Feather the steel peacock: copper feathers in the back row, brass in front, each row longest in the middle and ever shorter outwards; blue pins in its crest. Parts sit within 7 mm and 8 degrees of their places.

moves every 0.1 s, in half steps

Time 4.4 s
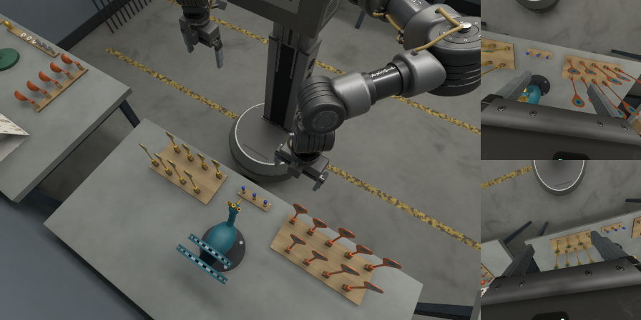C564 R468654418500600500580500440110e421558449 L533671322500600500580500440110e588584339

Re504514522 Le502520507
Re504516524 Le502520507
Re506516524 Le502520507
Re506516524 Le502520509
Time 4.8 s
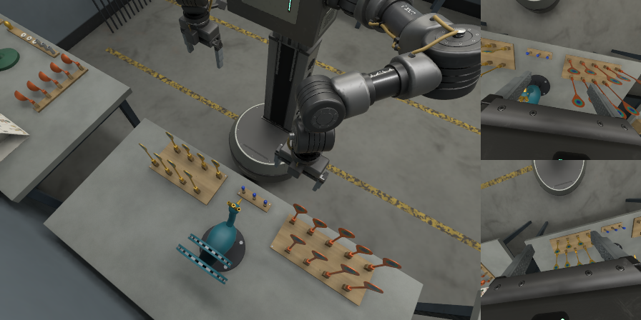C564 R468654418500600500580500440110e422561453 L533671322500600500580500440110e589588340

Re506518523 Le502520509
Re506520523 Le500522508
Re506520523 Le500522508
Re508520523 Le500520508
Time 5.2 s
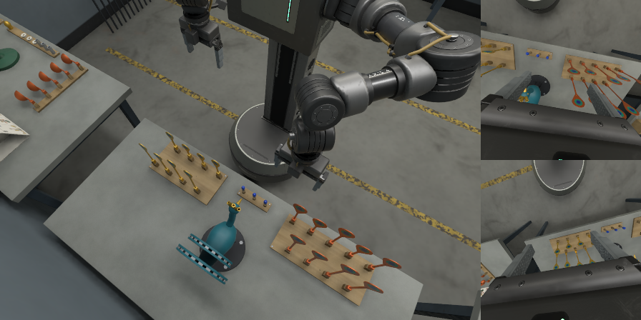C564 R468654418500600500580500440110e423564458 L533671322500600500580500440110e589592341

Re508520523 Le497518510
Re510520522 Le497514512
Re510522522 Le496510513
Re510522522 Le496510515
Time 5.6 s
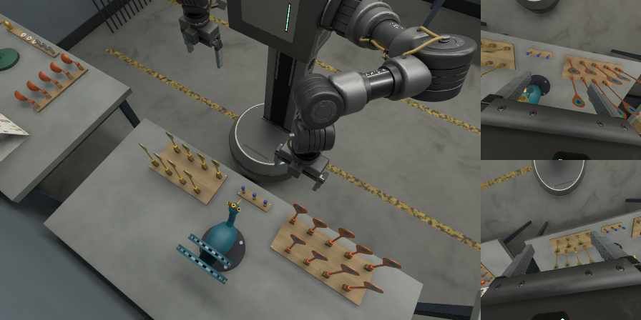C564 R468654418500600500580500440110e425568462 L533671322500600500580500440110e589595344

Re509522519 Le496510515
Re510518517 L500500500e496508513
R500502500e507514512 Le497506512
R500502500e506512510 L500502500e497504510
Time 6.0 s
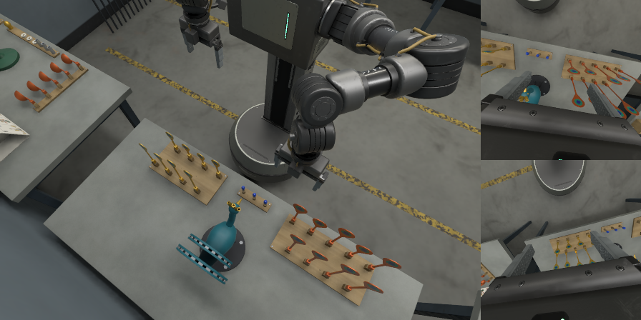C564 R468654418500600500580500440110e427572466 L533671322500600500580500440110e588597346

Re505510505 Le498504508
hold
hold
hold
hold
